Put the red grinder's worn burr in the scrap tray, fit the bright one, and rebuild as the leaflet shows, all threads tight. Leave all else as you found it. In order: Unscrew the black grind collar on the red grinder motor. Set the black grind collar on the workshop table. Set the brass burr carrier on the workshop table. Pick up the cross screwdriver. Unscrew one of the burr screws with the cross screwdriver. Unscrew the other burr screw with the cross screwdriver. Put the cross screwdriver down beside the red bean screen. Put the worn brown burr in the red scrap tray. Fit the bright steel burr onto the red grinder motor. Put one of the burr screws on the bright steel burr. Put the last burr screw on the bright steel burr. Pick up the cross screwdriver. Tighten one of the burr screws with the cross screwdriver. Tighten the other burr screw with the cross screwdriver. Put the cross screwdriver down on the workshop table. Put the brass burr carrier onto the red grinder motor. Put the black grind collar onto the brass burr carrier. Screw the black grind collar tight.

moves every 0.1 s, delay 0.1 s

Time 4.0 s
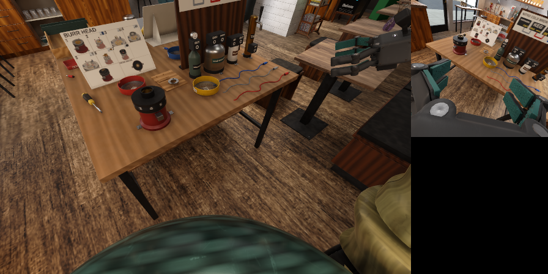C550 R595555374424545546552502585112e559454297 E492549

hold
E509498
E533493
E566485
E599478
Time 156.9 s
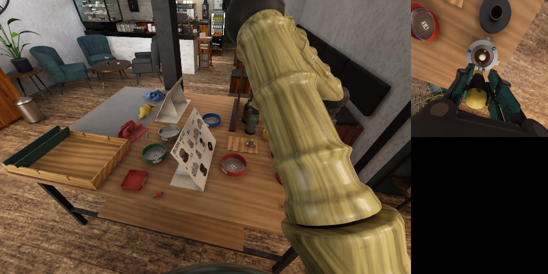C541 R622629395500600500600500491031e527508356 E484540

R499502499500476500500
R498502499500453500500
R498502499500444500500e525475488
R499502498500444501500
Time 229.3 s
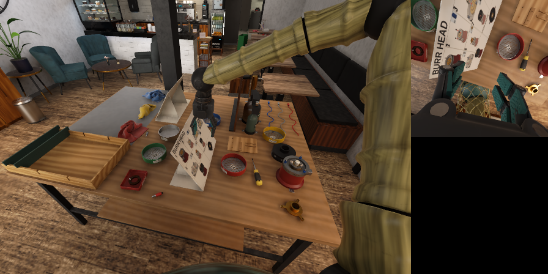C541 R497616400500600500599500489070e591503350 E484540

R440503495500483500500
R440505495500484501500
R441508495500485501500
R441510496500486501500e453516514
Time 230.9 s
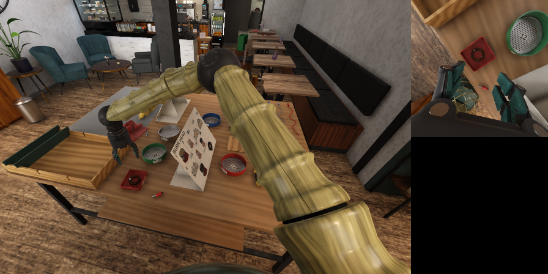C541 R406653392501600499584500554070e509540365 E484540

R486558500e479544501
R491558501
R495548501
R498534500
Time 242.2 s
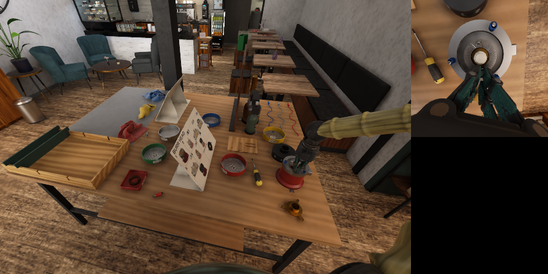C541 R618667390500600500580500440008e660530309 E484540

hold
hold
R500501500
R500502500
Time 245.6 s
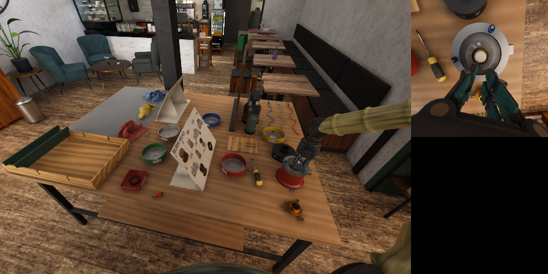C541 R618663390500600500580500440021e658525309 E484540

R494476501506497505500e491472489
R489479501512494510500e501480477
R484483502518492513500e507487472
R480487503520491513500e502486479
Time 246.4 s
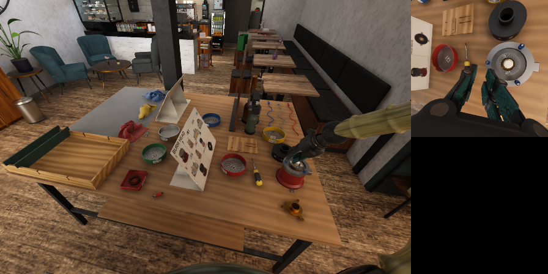C541 R606650393473589537585540466021e652507299 E484540

R470499504519493499500
R473504503515494496500
R478507503512496494500
R480509504511497494500
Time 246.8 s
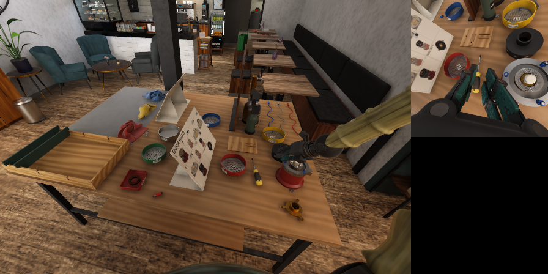C541 R595649395470577557588545486021e631495316 E484540

R482509503511497494500
R483510502511498493500
R481517502511499489500
R480524503510499486500
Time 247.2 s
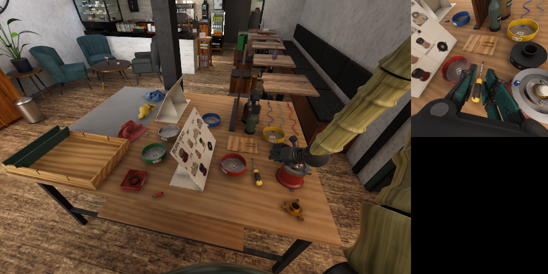C541 R588652397474570567592538495021e608495335 E484540

R479527504510499485500e440533550
R484532502509500486500e448541546
R489539500507501486500e451550543
R491542501506501487500e444555540
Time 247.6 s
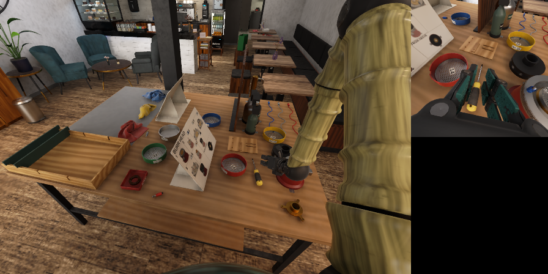C541 R580665398488562577599517502021e583508356 E484540

R493538501505501490500e435553534
R495530500503501493500e437546524
R498517498e460527512
Re485510504
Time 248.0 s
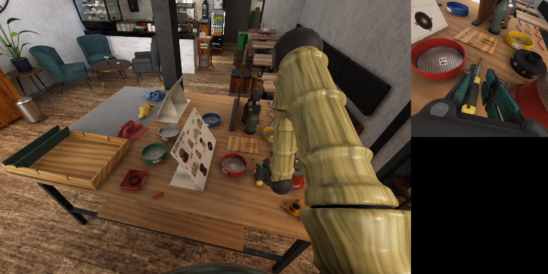C541 R577680398498558582600501501021e557530369 E484540

hold
hold
hold
hold
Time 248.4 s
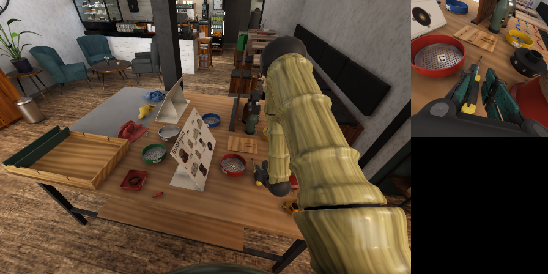C541 R577682398499557582600501501021e553533371 E484540

R498509498500501499531e484513504
R497518497e469526507
R497521498e464531507
R498518499500501500500e467529505
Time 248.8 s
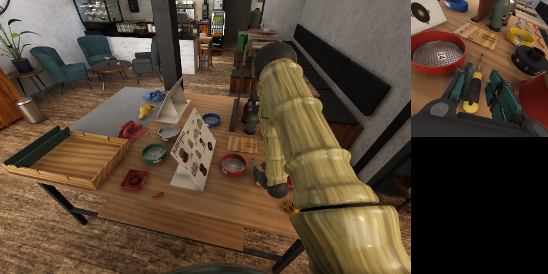C541 R576686398500557582600500500049e546538373 E484540

R500515499e474526503
R500513499e480521502
R500510500e483516501
R500506500e484513500
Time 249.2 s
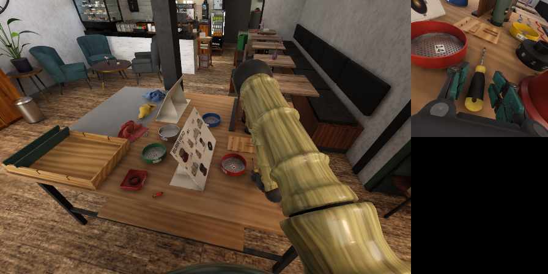C541 R576692398500557582600500500052e535548374 E484540

hold
hold
hold
hold
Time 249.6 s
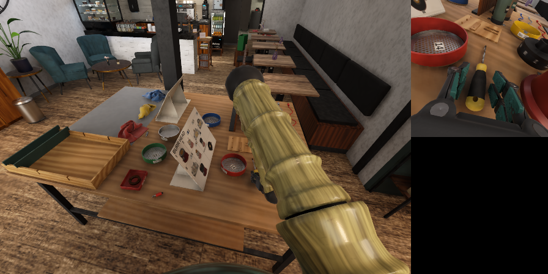C541 R577694398501557582600500499052e531552374 E484540

hold
hold
R500500500500500500460
R500500500500500500460
R500500500500500500460
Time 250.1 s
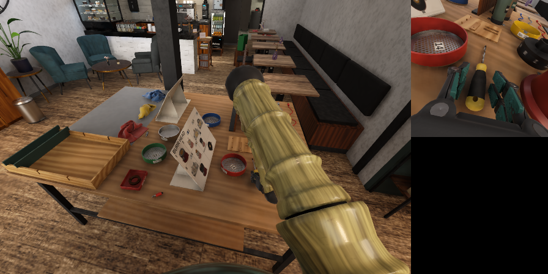C541 R576694398501557582600500499052e531552374 E484540

hold
hold
hold
R499500500500500500460
R499500500500500500466
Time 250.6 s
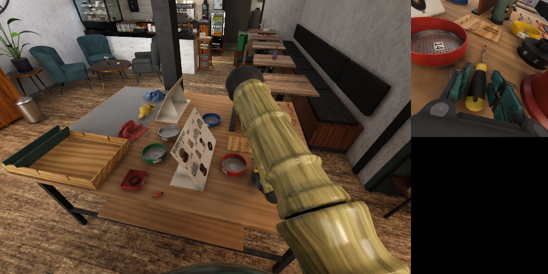C541 R576694398501557582600500499044e531552374 E484540

hold
hold
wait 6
R500491499e486496497
R500480499500500501500e471490493
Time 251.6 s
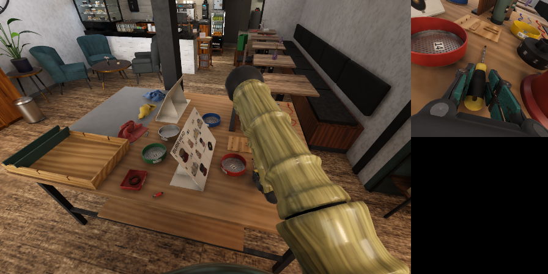C541 R576694398501557582600500499033e531552374 E484540

R500463500500503505500e466479487
R502450500500508510500e487456485
R506444502500512516500e519434485
R511444503499514521500e531430482
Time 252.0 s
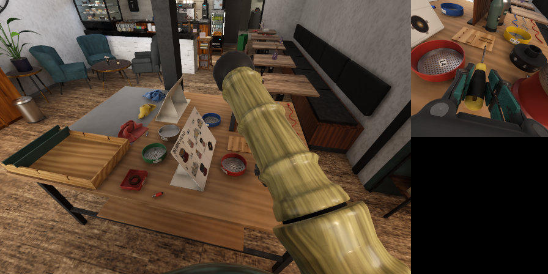C541 R577680398500558582600508494033e522541369 E484540

R516445505498516525500e516439477
R519445506497518528500e503447474
R521447507495520530500e503452474
R525452507493520530500e510455475
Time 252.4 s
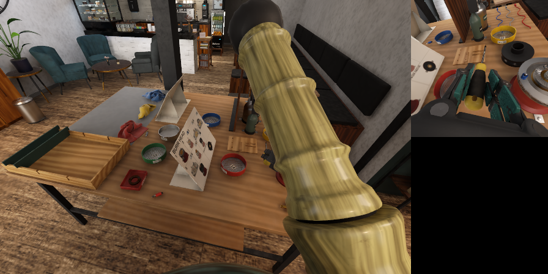C541 R584653400498561579582546467033e529514360 E484540

R529459508491519528500e520457475
R530466509488518526500e545452470
R528469509487517525500e569448463
R526473507487514522500e575455462
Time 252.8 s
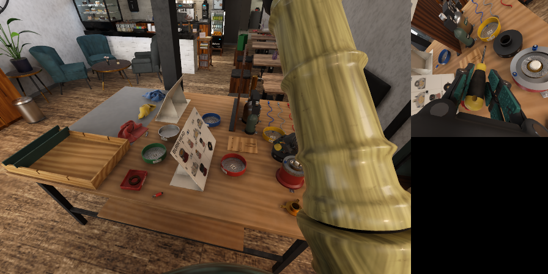C541 R595639403493569572550565442033e540494348 E484540

R523479505487510518500e569467465
R520484506487508515500e560478469
R518485507488508514500e547487476
R519486506487507513500e521497492
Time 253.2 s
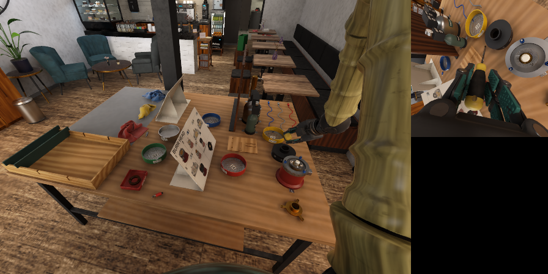C541 R605629406483579559519561423033e570479333 E484540

R519488505486506512500e488509513
R517490505484505512500e474518525
R517492506482503513500e482524528
R521492505479502514500e495529530
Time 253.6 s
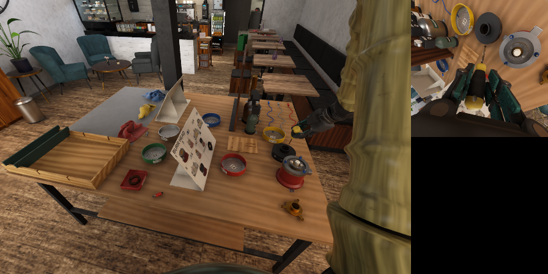C541 R614623409470586540500542409033e570481336 E484540

R522495504477501514500e507532530
R518498504478499513500
R511501502482498511500
R505502501487497509500
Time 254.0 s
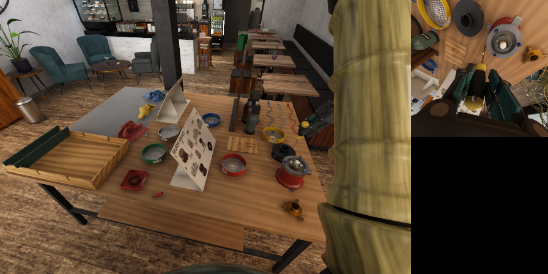C541 R622622411455588515494514401033e571494348 E484540

R501501499492498505500
hold
R498499499500500501500
hold
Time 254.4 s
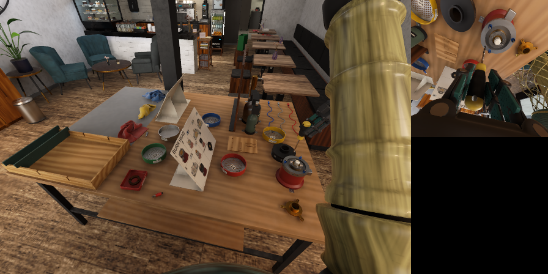C541 R624623411448585501497500400033e574501353 E484540

hold
R503498504503501497500
R507496509507502493500
R511493513512504489500
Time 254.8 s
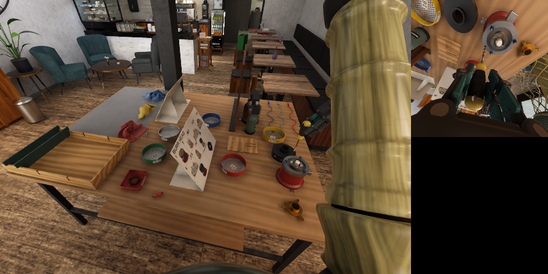C541 R624622412450586505496503400033e574501352 E484540

R515491518516505485500
R518489520517505483500
R519489521517505483500e491483487
R520491520517505483500
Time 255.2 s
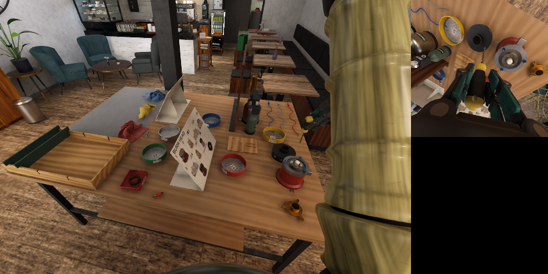C541 R632619421470591528492527404033e570495349 E484540

R521492519518505483500
R521494518517505482500
R520496517517506482500
R518498514515505484500
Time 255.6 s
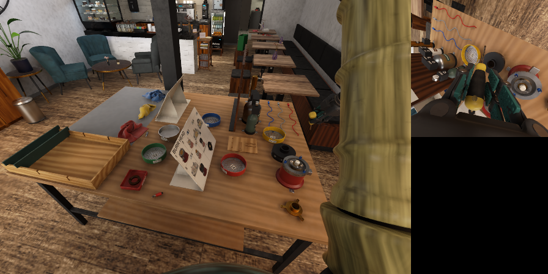C541 R640616428492587549495549413033e570489344 E484540

R516498509512505486500
R514499507509504487500
R514499506509504487500e478511515
R514500506509505486500e450526532
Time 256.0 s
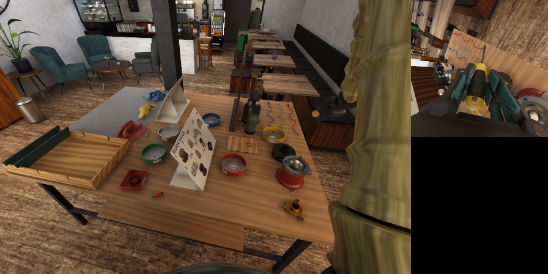C541 R648616434515574565502565424033e576486340 E484540

R515499506509506484500e436539540
R518499504507507480500e433548541
R521499500505508478500e439550535
R522499494501509478500e446549528
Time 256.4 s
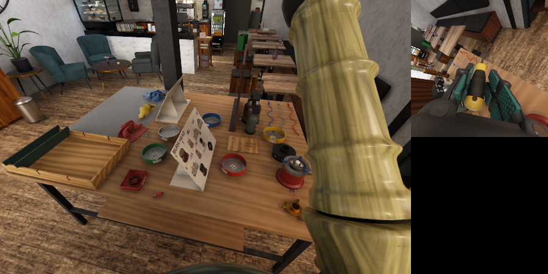C541 R656616435538560570513571431033e554500354 E484540

R521499489496510479500
R517499486490511483500
R512500483485511487500
R508500479481510494500
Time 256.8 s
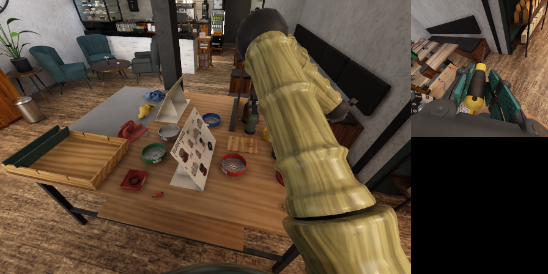C541 R664615431560552560521562425033e534518363 E484540

R504500477479509500500
R500498478481507505500
R496498482483505508500
R492499483484504511500e569446462
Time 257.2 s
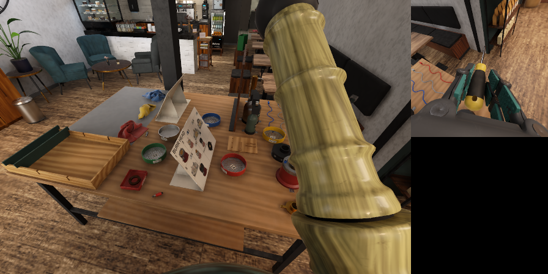C541 R666616422567566533510536407033e542506357 E484540

R488499482483504514500e570456461
R483500482483504517500
R480499483485503519500
R478499485487502521500
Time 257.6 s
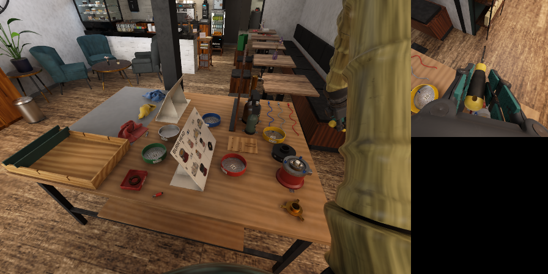C541 R661616414553584511499513401033e571486341 E484540

R476499488490501523500
R473500491492501524500
R471500494495501525500
R470500496497500525500
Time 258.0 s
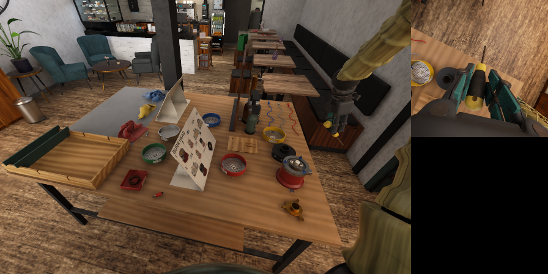C541 R650617409522597497496498400033e600482326 E484540

R470499499499500525500
R469502501501500525500
R470506503502500525500
R470509503503501525500
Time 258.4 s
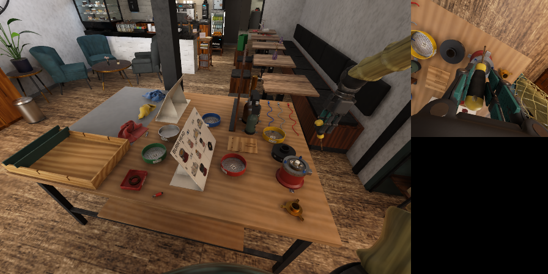C541 R637617409487599496497495400033e624489316 E484540

R471509504504501525500
R474508504504501523500
R480506503503500518500
R486504503502500512500
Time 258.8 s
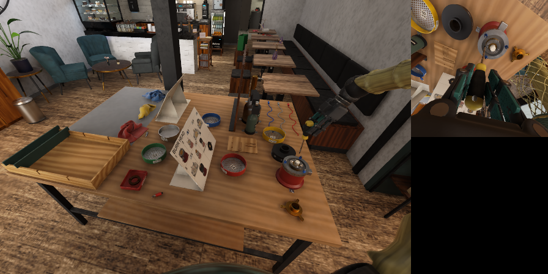C541 R627621410457590500497498400033e644504309 E484540

R492501501501500506500
hold
hold
hold
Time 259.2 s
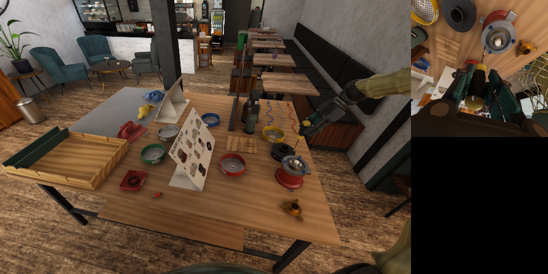C541 R622623410447585501497499400033e647509306 E484540

hold
hold
R494497498
R493497498
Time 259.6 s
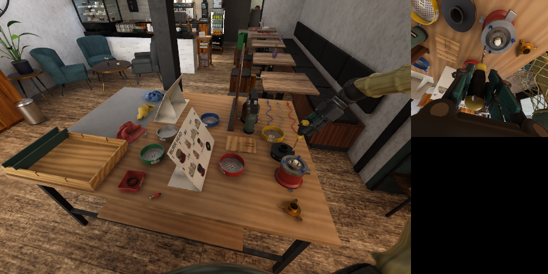C541 R618623409447585501497500400033e643508305 E484540

R494498498
hold
hold
hold
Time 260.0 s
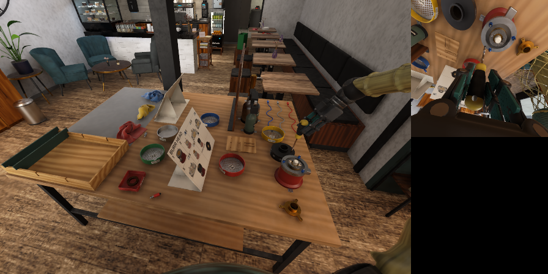C541 R618622409448585501497500400033e643506305 E484540

hold
hold
hold
hold
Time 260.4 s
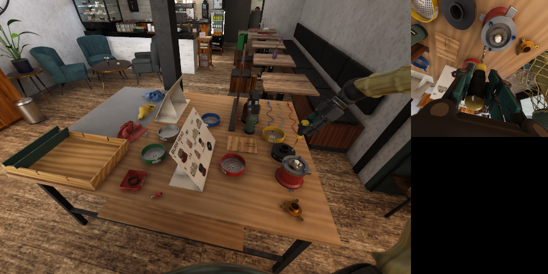C541 R620622410448585501497500400033e647508306 E484540

hold
hold
hold
R501501500
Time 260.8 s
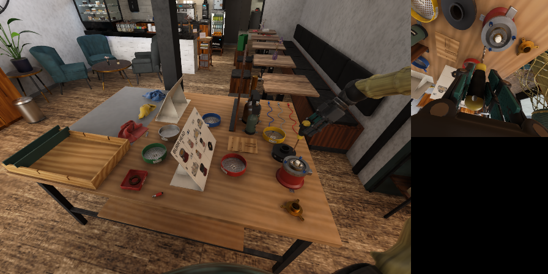C541 R622622411448585501497500400033e650509307 E484540

hold
hold
hold
R499500496
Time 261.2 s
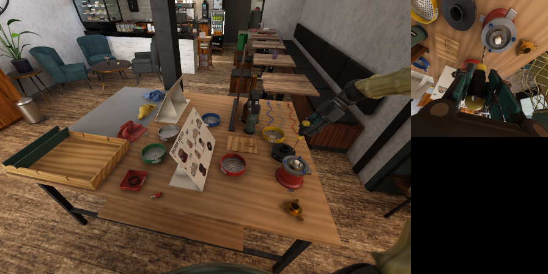C541 R621623410447585501497500400033e648509307 E484540

R502504494e502502499
R506506491501500500500e500500500
R508506490501501499500e497497502
R507506491e497498503
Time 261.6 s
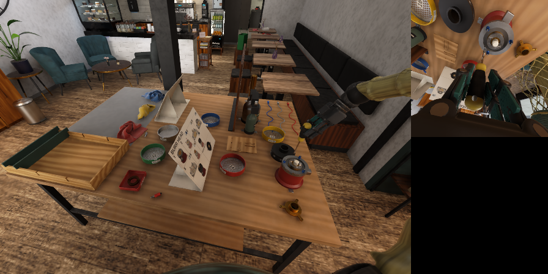C541 R623625407447585502497500400033e646508305 E484540

R505506493e498501505
R502508496e498504507
R500508499e499507509
Re501508507
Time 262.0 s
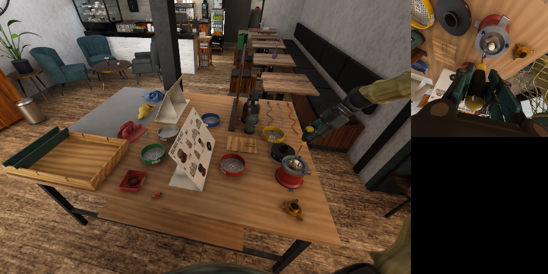C541 R625628405448585503496501400033e643505307 E484540

R500502499
hold
hold
hold
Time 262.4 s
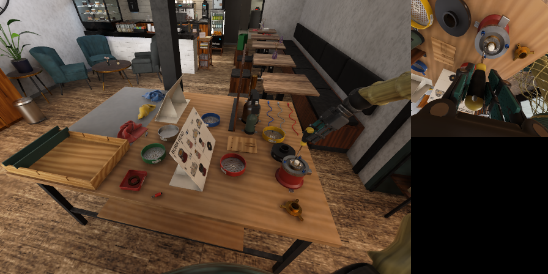C541 R626629406448585503496501400033e644505308 E484540

hold
R502501500
R503502501
R504502501
